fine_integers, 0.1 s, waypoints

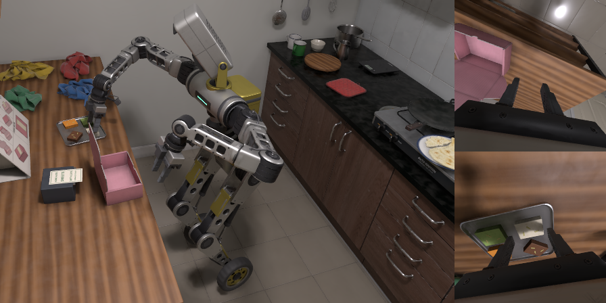R 454 -365 50, 29 -1 -96, 3 100 0, 68. L 416 234 206, 36 -15 -92, 7 99 -14, 44. Base. Camera 875 1224 1141, -48 -64 -60, -84 54 8
45378,-36511,4988,377,28446,-58,6769,41647,23413,20576,616,27558,-2095,4426,0,0,0

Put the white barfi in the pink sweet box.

45414,-36527,2179,358,28446,-38,6769,41580,23438,20569,592,27540,-2061,4426,1,0,12
